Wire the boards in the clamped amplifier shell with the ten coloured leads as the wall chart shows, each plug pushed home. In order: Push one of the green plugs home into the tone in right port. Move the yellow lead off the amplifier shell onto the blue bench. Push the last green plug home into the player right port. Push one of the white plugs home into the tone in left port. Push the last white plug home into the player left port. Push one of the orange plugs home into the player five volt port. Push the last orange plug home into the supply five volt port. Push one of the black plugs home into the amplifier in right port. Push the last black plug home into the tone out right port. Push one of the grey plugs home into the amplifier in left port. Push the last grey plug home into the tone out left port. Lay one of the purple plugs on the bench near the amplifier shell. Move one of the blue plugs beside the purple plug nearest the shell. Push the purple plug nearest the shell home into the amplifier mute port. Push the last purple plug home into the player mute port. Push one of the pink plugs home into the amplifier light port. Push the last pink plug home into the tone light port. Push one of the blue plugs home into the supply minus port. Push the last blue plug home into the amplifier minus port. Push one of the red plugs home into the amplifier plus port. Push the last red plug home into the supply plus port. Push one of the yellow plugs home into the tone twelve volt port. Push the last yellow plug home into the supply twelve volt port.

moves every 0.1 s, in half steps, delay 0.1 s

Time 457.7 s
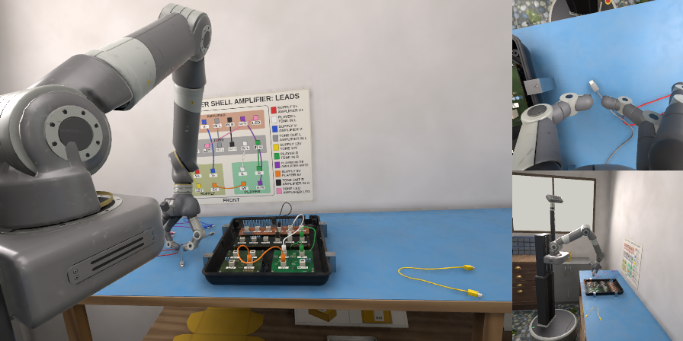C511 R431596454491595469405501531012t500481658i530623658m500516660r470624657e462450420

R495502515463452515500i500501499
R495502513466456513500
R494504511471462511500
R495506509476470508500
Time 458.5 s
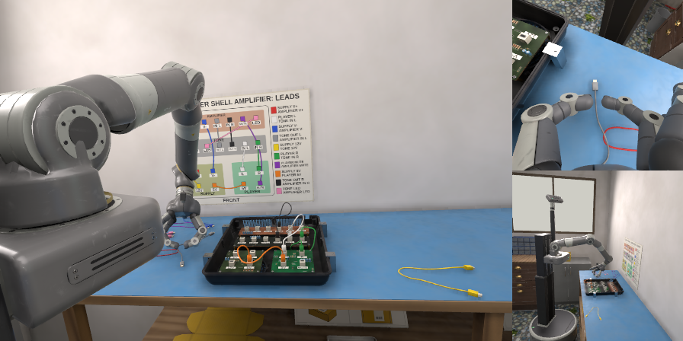C511 R430596458502575434402488484013t500481658i530624657m500516660r470624657e452477435

hold
hold
R500504494
R502510488
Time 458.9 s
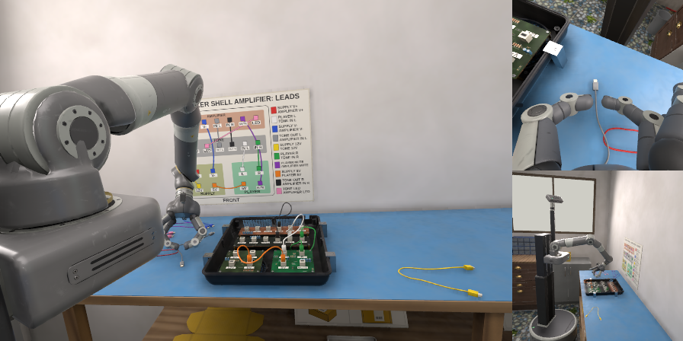C511 R430597458503575433402488483013t500481658i530624657m500516660r470624657e451478435

R503514480
R505518474500498500500
R503522473
R504522478
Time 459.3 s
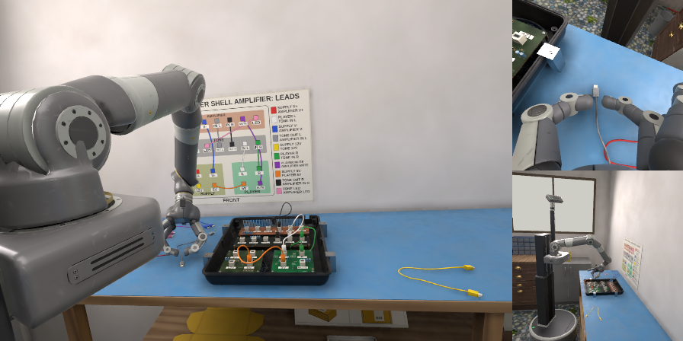C511 R431601453503574433402488482013t500481658i530624657m500516660r470624657e452478435

R502520484
R501514490
R501510496
R501506498
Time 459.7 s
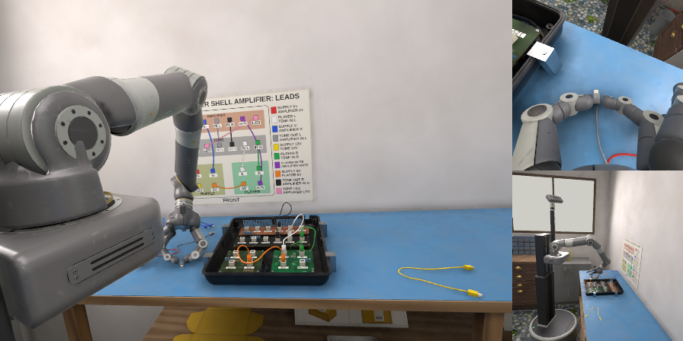C511 R431604450503574433402488482013t500481658i530624657m500516660r470624657e453479435

hold
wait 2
Rt500505501m500495500
hold
Rm500495500
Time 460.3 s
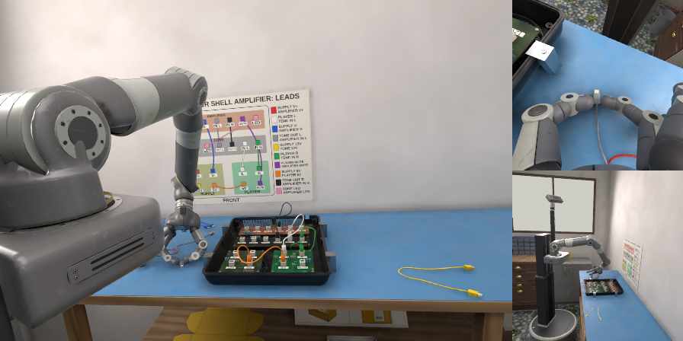C511 R431605450503574433402488482009t500482658i530624657m500515660r470624657e453480435

Rt500499500m500499499
Rt500501498i500499501m500496497r500499502
Rt500503497i500494505m500492495r500495505
Rt500505497i500493506m500490495r500493506
